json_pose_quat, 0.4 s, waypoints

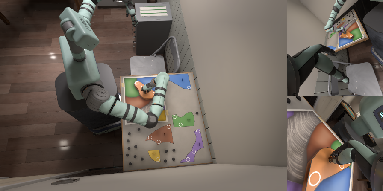R 370 -169 45, -1 0 -100, -97 23 1, 0, tips 13 33 105, 18 44 106, 3 44 106. L 401 270 283, 0 0 -100, -27 96 0, 81, tips 13 10 103, 18 -89 104, 3 -90 105. Base. Camera 161 -578 1137, 16 33 -93, 94 -32 4
{"right": {"position": [0.370, -0.169, 0.045], "rotation": [0.005, 0.622, -0.783, -0.005], "gripper": 0.000, "thumb": [0.013, 0.033, 0.105], "index": [0.018, 0.044, 0.106], "middle": [0.003, 0.044, 0.106]}, "left": {"position": [0.401, 0.270, 0.283], "rotation": [0.001, 0.136, -0.991, 0.001], "gripper": 0.081, "thumb": [0.013, 0.010, 0.103], "index": [0.018, -0.089, 0.104], "middle": [0.003, -0.090, 0.105]}, "base": [0.000, 0.000, 0.000]}

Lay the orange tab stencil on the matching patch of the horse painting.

{"right": {"position": [0.371, -0.169, 0.022], "rotation": [0.016, 0.635, -0.772, -0.007], "thumb": [0.014, 0.043, 0.102], "index": [0.018, 0.039, 0.104], "middle": [0.003, 0.040, 0.104]}}
